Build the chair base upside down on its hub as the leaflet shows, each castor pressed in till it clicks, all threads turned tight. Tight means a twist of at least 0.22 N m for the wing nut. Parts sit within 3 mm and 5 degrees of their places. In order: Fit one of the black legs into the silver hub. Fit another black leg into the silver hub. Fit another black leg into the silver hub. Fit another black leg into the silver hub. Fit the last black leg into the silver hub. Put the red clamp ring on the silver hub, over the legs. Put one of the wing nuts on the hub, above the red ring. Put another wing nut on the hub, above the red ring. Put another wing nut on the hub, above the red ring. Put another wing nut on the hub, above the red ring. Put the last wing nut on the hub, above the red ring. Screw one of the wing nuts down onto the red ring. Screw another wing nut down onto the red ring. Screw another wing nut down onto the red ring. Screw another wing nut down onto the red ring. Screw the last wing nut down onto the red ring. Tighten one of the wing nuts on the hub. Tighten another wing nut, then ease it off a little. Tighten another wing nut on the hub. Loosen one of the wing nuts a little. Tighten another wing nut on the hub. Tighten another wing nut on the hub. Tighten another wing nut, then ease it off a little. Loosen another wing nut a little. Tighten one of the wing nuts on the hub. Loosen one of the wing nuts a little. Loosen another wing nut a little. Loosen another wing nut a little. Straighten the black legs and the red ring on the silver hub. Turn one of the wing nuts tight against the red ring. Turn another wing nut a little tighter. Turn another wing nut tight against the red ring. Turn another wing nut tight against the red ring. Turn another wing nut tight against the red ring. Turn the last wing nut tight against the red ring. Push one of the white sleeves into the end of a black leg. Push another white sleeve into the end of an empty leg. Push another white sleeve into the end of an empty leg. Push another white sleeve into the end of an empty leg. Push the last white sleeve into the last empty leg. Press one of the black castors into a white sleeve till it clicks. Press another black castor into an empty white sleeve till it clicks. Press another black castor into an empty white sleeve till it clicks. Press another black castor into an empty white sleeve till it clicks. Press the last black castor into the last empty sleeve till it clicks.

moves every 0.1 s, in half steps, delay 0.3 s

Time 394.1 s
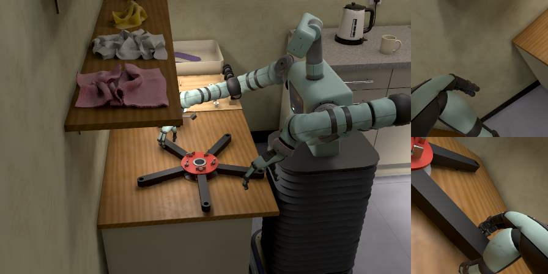C533 R461779665500600500426500433049t512509605i520571605m505571605e538737723 L543709505500600500596500529080t513510603i518411604m503410605e639655518

Ri500496500
R499496498m500496500
R497496495i500496500m500496499
R498496497i500496500
Rm500498499
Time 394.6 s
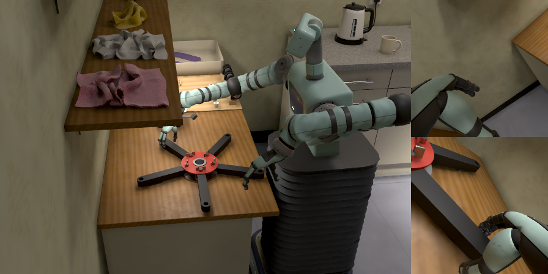C533 R461779666500600500426500433050t512509605i520571605m506571606e538737724 L543709505500600500596500529080t513510603i518411604m503410605e639655518

hold
Ri500499500
Ri500500499
R501484502m500500501
R501468502
R503454501i500501500m500501500
R506446501501498502500m500501500
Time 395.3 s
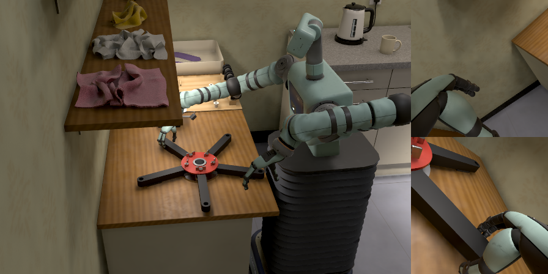C533 R460779665500600500426500433047t512509605i520568605m506568605e537737723 L543709505500600500596500529080t513510603i518411604m503410605e639655518

R519448504500486500500
R535454505500470500500i500501501m500501500
R552466505500456500500
R568480507501444497500
R576490508501436497500e517504522
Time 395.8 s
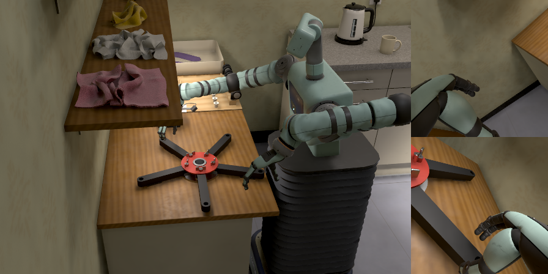C533 R462767665499600500429500429048t512509605i520569605m506569605e536732726 L543709505500600500596500529080t513510603i518411604m503410605e639655518

R581496508499432498500
R581498508499432498500
R581498508501432497500
R582500507501432497500
R582500507501432497500
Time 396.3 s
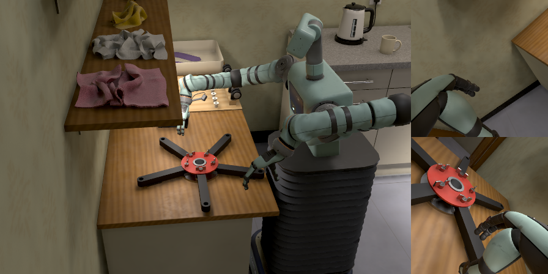C533 R480762666499600500475500403049t512509605i520570606m506570605e541731733 L543709505500600500596500529080t513510603i518411604m503410605e639655518

R581498508501432497500
R581498508501430497500
R581500508501432497500
R578504507501434497500
R569516506501442497500
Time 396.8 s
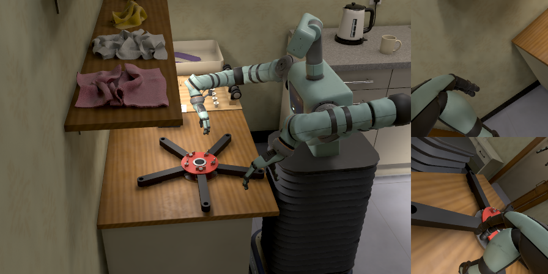C533 R502762668498600500539501408049t512509605i520570606m506570605e544729737 L543709505500600500596500529080t513510603i518411604m503410605e639655518

R558528506501452497500e504518492
R538536506501468497500
R520538501502484499500
R510522500
R503504501500498500500
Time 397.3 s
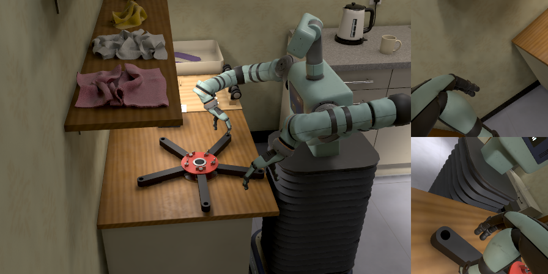C533 R521766670499600500583501444049t512509605i520570606m506570605e544730738 L543709505500600500596500529080t513510603i518411604m503410605e639655518

R501498502
hold
R503500501
R501508502
R498518501499500498500
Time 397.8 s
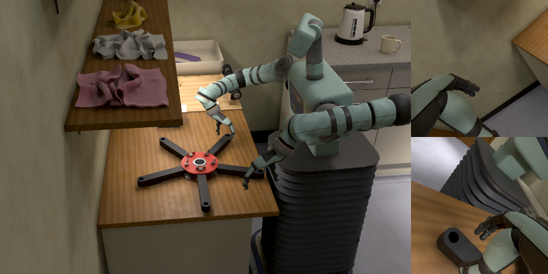C533 R524772670499600501587501450049t512509605i520570606m506570605e545733737 L543709505500600500596500529080t513510603i518411604m503410605e639655518

R498522501
R501520502
R503514501
R503508501
R506504498
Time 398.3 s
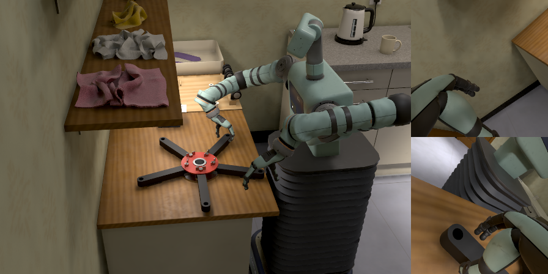C533 R523776670500600500587500450049t512509605i520570606m506570605e546735736 L543709505500600500596500529080t513510603i518411604m503410605e639655518

R511502495
R513500494
R512498497
R509496499
R506496498
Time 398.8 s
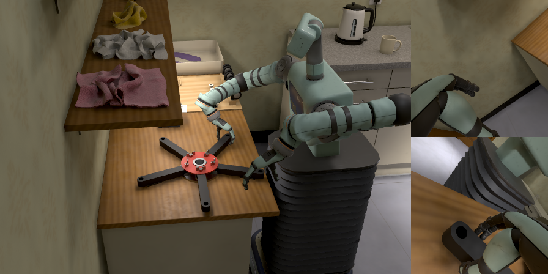C533 R525779670500600500587500450049t512509605i520570606m506570605e547737735 L543709505500600500596500529080t513510603i518411604m503410605e639655518

R506498498t501502500
Rt501503500
Rt501504500
Rt501505500
R499498503t501506500
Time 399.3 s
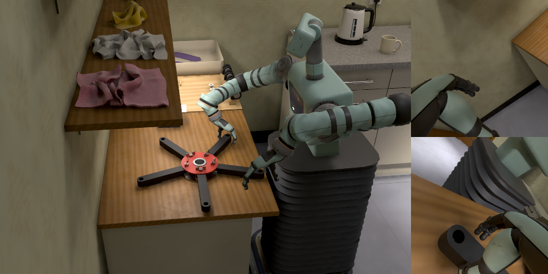C533 R526779669500600500587500450051t512506605i520570606m506570605e548738735 L543709505500600500596500529080t513510603i518411604m503410605e639655518

R493496505t501507500
hold
Rt501505499
Rt501503499
hold
hold
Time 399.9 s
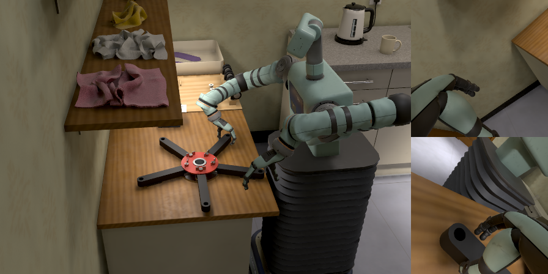C533 R525779669500600500587500450048t513510605i520570606m506570605e547737735 L543709505500600500596500529080t513510603i518411604m503410605e639655518

R502498503
R502498503499500503500t500502500
R504498499
R508498497500500500500t500501501
R508496497
R508496497
R506498498
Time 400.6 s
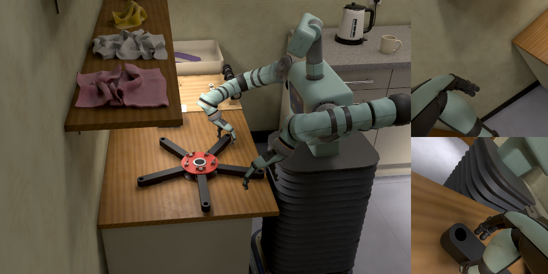C533 R526779669499600500587501450048t513509604i520570606m506570605e548737736 L543709505500600500596500529080t513510603i518411604m503410605e639655518

hold
R504498499
R503498501t500505500
R499498503
R495498506
Rt500505500
hold
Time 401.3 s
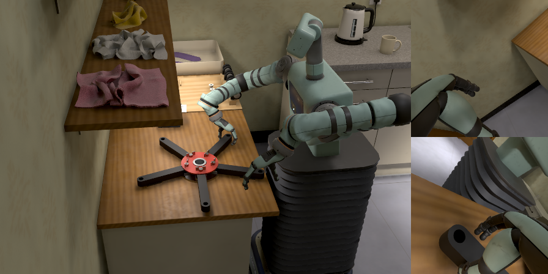C533 R526779669499600500587501450050t513507605i520570606m506570605e548737736 L543709505500600500596500529080t513510603i518411604m503410605e639655518

hold
Rt501501500
Rt501501499
R502498499t501500499
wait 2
Rt499500500
hold
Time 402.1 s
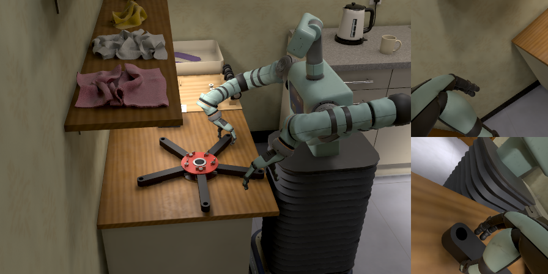C533 R525779669500600500587500450047t513511604i520570606m506570605e547737736 L543709505500600500596500529080t513510603i518411604m503410605e639655518

R498498501t499499501
R490498507
R484496511500502500500
R485496510
R490498507
R496498505
R498496504
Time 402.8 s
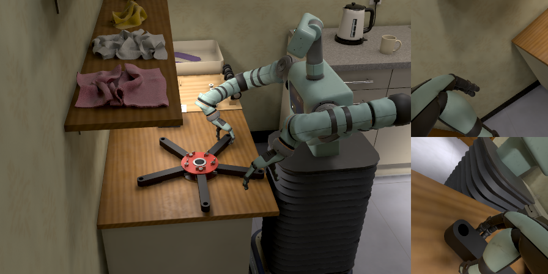C533 R524779670500600500586500450048t513509605i520570606m506570605e547737735 L543709505500600500596500529080t513510603i518411604m503410605e639655518

hold
Rm500498500
R499498503i500497500m500497500
Ri500497500
R504498499i499496499
R506498498m499496500
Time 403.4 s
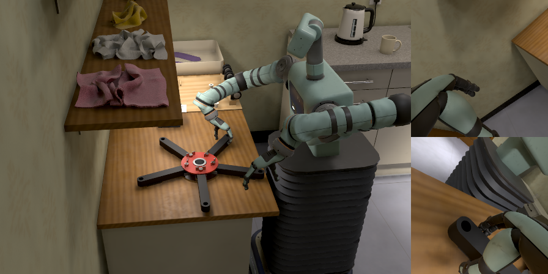C533 R522779671500600500586500449050t512509605i520572606m506572605e546736735 L543709505500600500596500529080t513510603i518411604m503410605e638655518

R504498499m499497499
hold
hold
R503484501i500499500m500499500
R503470501t500501499
R501460502t500507499i501500500m501500500e491484504
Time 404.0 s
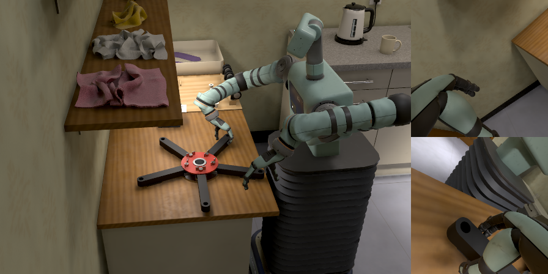C533 R522779671500600500586500449047t512509605i519569605m505569605e547736736 L543709505500600500596500529080t513510603i518411604m503410605e638655518

R500454500500502500500t500512500
R495456486500508500500t500505500i500499500
R487464470500514500500t500502500i500496500m500496500
R475478449499526498500t500501500i500498500m500498500
R466490433499536498500t500503500i500493500m500493500
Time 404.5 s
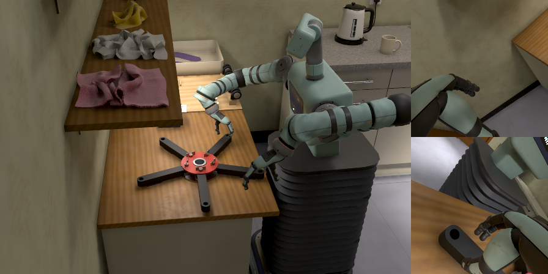C533 R522770670499600500585501448039t513517604i520569605m506569605e545732737 L543709505500600500596500529080t513510603i518411604m503410605e639655518

R458496417498544501500i500490500m500490500
R454496408499550503500t500503500i500496500m500495500
R457496413498548501500t500503500i500496500m500495500e480524439
R462498424498542501500i499500500m500499500
R472500442499532503500t501506498i499497499m500497499
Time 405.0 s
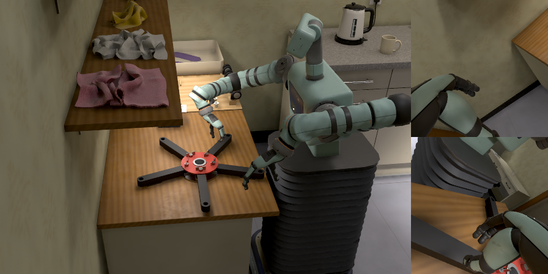C533 R513766652500600501565500424027t513520604i520559605m506560605e538733728 L543709505500600500596500529080t513510603i518411604m503410605e639655518

R482500459498522504500t500499500i500500501m499500500
R491500480497512502500t500503499i500499500m500498500
R497498495498504501500t500498501i501500501m500499501
R501498502t500501500i500499500m500499500
Rt500505499i500497499m500498499
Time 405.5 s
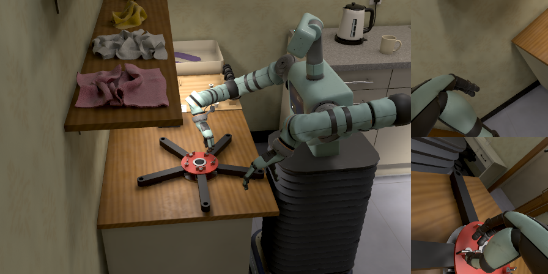C533 R504766635500600500539500408022t513523604i520558605m505557605e533737715 L543709505500600500596500529080t513510603i518411604m503410605e639655518

Rt500499500i500499500m500501500
Rm500501500
R501502502m500501501
R502508503
R502514503
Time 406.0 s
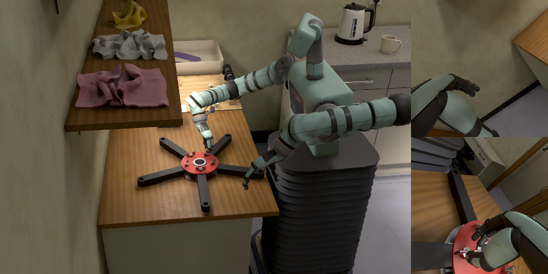C533 R504766635500600500538500407018t513525604i520556605m505556605e533737714 L543709505500600500596500529080t513510603i518411604m503410605e639655518

R502516503
R502512503
R501508502
R503504501500514500500
R503500501500538500500
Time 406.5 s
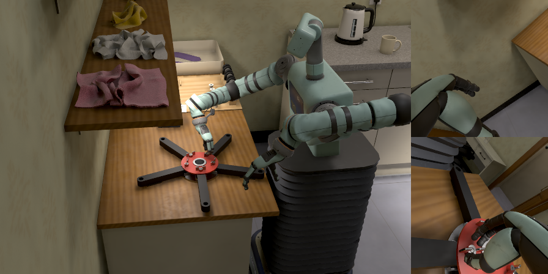C533 R504770636500600500538500407021t513523604i520556605m505556605e534739714 L543709505500600500596500529080t513510603i518411604m503410605e639655518

R503498501498560501500e527522525
R503498501499576503500
R500498500500582500500e528522520
R500498500498584501500
R499498498498586501500t502501501m499498499e522526497
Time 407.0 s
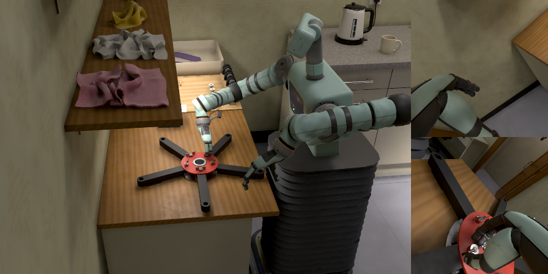C533 R504771635500600500504500400022t512522604i520556605m506557606e538742717 L543709505500600500596500529080t513510603i518411604m503410605e639655518

R499498498500586500500m499497499
R499498498500582500500m499496499e512532468
R499498498498574501500t506502500
R500498500498564501500t508503500m498495498
R498498501501554502500t510504500
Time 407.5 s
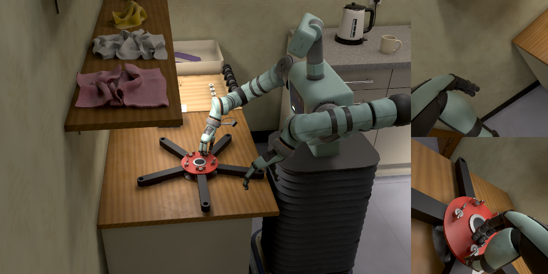C533 R504771634500600501436501423024t509521605i520556605m507559606e544748718 L543709505500600500596500529080t513510603i518411604m503410605e638655518

R498498501501538502500t512505500m497494498
Rt513505500
R501498504500506500500t514507499
Rt515507499m496493497
Rt516508499
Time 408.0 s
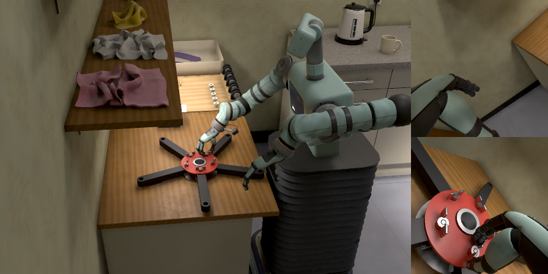C533 R504771633499600500405500467026t505519605i520556605m507558606e546755708 L543709504500600500596500529080t513510603i518411604m503410605e638655518

R501498504500506500500t517509499m497492497
R499498503500516500500t519509498m497492497
R499498503500520500500t519510498m497491497
R499498503500520500500t520511497m497491496
R499498503500516500500t521511497m497490496
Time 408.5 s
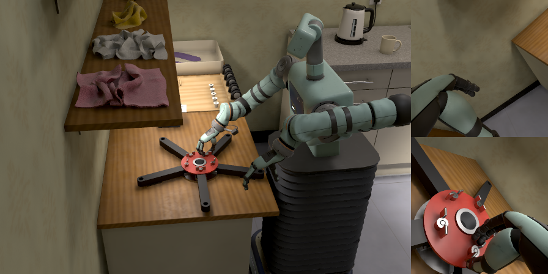C533 R504771633500600500405500470026t506519604i520556605m506559606e546756707 L543709505500600500596500529080t513510603i518411604m503410605e638655518

R499498503500510500500t521512497
Rt522513497m497489496
Rt522513496
Rt523514496
R501498502501508502500t523514495m497488495
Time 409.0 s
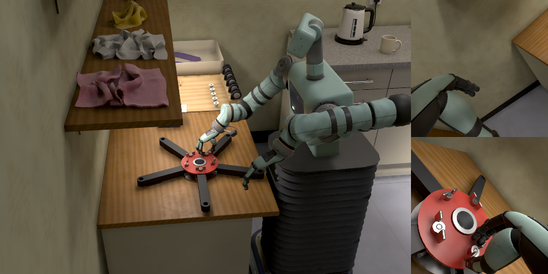C533 R504771633500600500402500480026t508519604i520556605m506558606e548758704 L543709505500600500596500529080t513510603i518411604m503410605e638655518

R501498502501518502500t523515495
R499496503500524500500t523516495
R499496503500522500500t523516495m498487495
R501498502500518500500t523517494m498487494
Rt524517494
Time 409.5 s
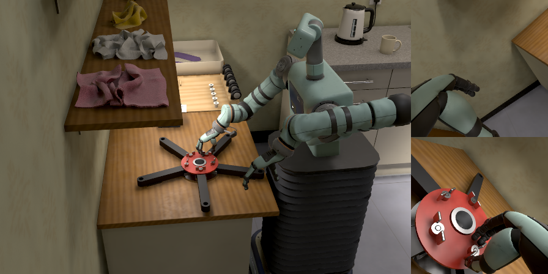C533 R504771633499600500401499486025t510520604i520556605m505558606e548759702 L543709505500600500596500529080t513510603i518411604m503410605e638655518

Rt524518493m498486494
Rt525518493
Rt525519493m498485494
R501498502503510501500
R498498501502518499500m498485493
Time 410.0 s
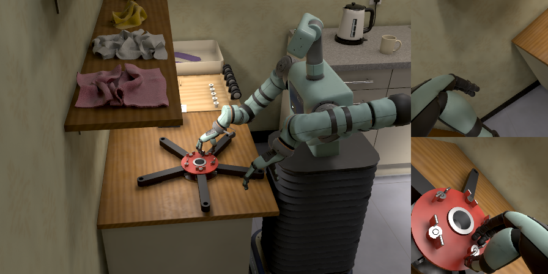C533 R504771633500600499400500493025t510520604i520556605m505558606e550760699 L543709505500600500596500529080t513510603i518411604m503410605e639655518

R498498501500524500500t524520492m498484493
R499498503500524500500
R499498503500520500500t523521492
R501498502501514502500m499483492
Rt523522492
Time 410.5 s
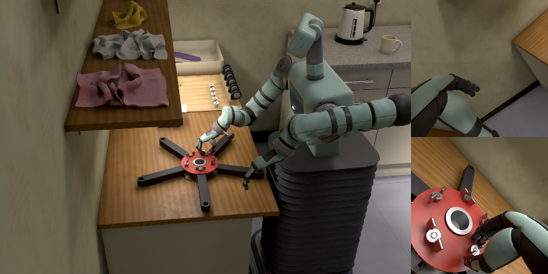C533 R503771633500600500400500503025t511520604i520556605m505558606e551762695 L543709505500600500596500529080t513510603i518411604m503410605e638655518

hold
Rt522522492m497482492
R500498500502496499500t522523492e490492510
R501498502502466499500t522523491m497481491
R502498506500444500500
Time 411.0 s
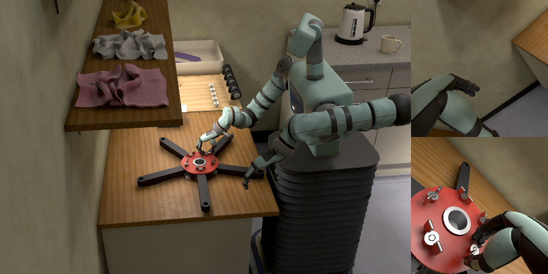C533 R503771634499600500400499507024t511521605i520556605m507558606e553763693 L543709505500600500596500529080t513510603i518411604m503410605e638655518

R502498506500440500500m500481491
R502494506500444500500t518522491
R502492503500456500500t513521491
R503490501500470500500t509519492
Rt506517493m501486492
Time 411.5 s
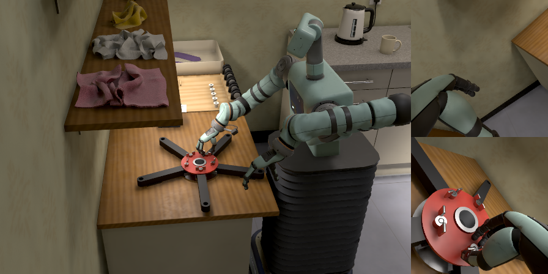C533 R504772634499600500407499464020t521524604i520556605m503555605e546755708 L543709505500600500596500529080t513510603i518411604m503410605e638655518

R503490498t504516494
Rt503515494m501488493
R503490498t502514495
Rt501510496i500503500m500493495
Rt500503498i500508500m500499497
Rt500501498i500507500m500502498
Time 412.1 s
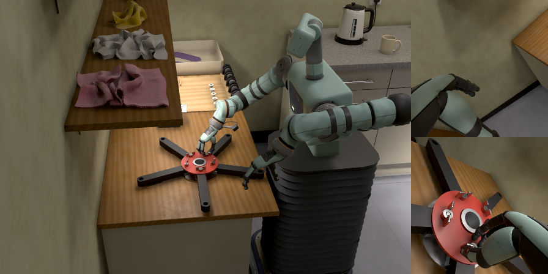C533 R504771635499600500416500446015t524527604i520556605m504552603e545751715 L543709505500600500596500529080t513510603i518411604m503410605e639655518

R501492502500500500500t499499499m501504500
R501496502t497497499m501505501
Rt496495500m501508503
Rt494493501m500508503
Rt494493502m500506502
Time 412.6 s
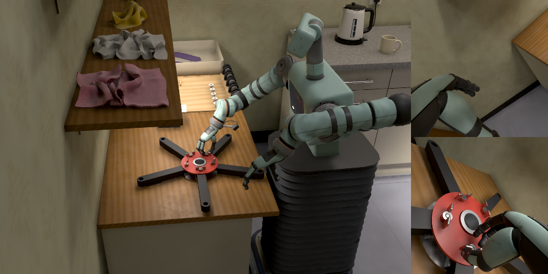C533 R504770634499600500416499446022t521525603i520564605m505555602e544751714 L543709505500600500596500529080t513510603i518411604m503410605e639655518

Rt495492502i500503500m500506501
Rt497493501i500504500
Ri500503500m500503500
hold
hold
